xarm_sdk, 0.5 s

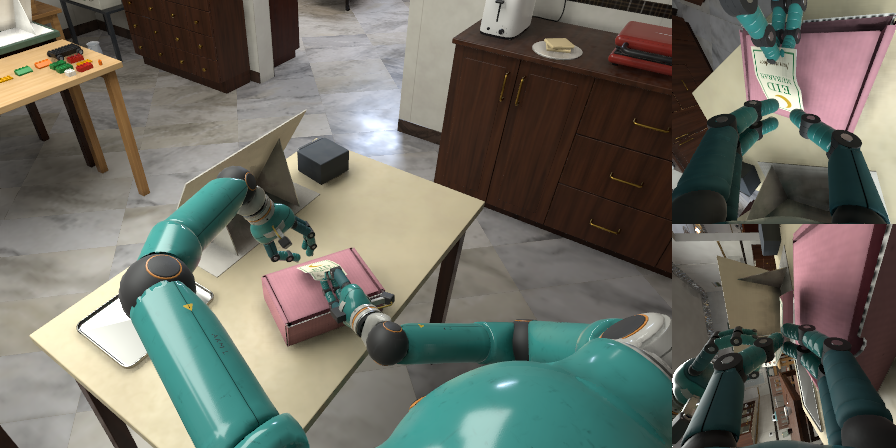R 559 -14 129, 97 2 -25, -25 2 -97, 0, tips 0 -8 145, 12 5 146, -12 4 146. L 628 22 165, -1 -49 -87, 0 87 -49, 11, tips 0 15 146, 12 -14 147, -12 -13 147. Base. Camera -106 289 897, 69 -33 -64, -42 -91 1
right.set_servo_cartesian([559.2, -14.4, 128.5, -104.5, 1.3, -89.3])
right.set_gripper_position(0)
right.move_thumb(0.0, -8.2, 145.2)
right.move_index(11.5, 5.3, 146.1)
right.move_middle(-11.5, 3.9, 146.3)
left.set_servo_cartesian([628.4, 22.3, 165.2, -150.4, -0.6, 179.9])
left.set_gripper_position(76)
left.move_thumb(0.0, 15.0, 145.7)
left.move_index(11.5, -13.6, 146.7)
left.move_middle(-11.5, -13.4, 146.5)
base.move(0.0, 0.0, 0.0)

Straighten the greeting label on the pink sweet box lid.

right.set_servo_cartesian([560.5, -12.8, 117.8, -105.8, 1.1, -89.3])
right.set_gripper_position(1)
right.move_thumb(0.0, -0.4, 141.6)
right.move_index(11.5, -0.7, 143.3)
right.move_middle(-11.5, -4.4, 142.2)
left.set_servo_cartesian([629.5, -29.1, 102.4, -150.4, -0.6, 180.3])
left.set_gripper_position(78)
left.move_thumb(0.0, 15.2, 145.8)
left.move_index(11.5, -13.7, 146.9)
left.move_middle(-11.5, -13.3, 146.8)
base.move(0.0, -0.1, 0.0)
